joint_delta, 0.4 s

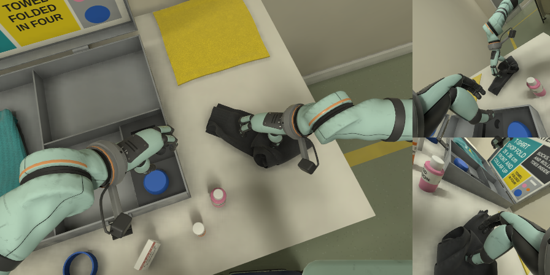R joints 102 47 -72 108 90 -63 46, 526 47 31, 2 4 -100, 49 87 4, 53, tips 13 6 105, 18 72 105, 3 72 105. L joints 99 115 -59 134 129 -55 19, 454 241 163, 11 -10 -99, -73 67 -15, 35, tips 12 -15 104, 18 -63 106, 3 -63 105. Torso joints 96. Base. Camera 283 148 666, 37 2 -93, -6 -100 -5

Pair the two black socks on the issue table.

R526511497509527473535495t500503500i500498500m501499500 B500500500
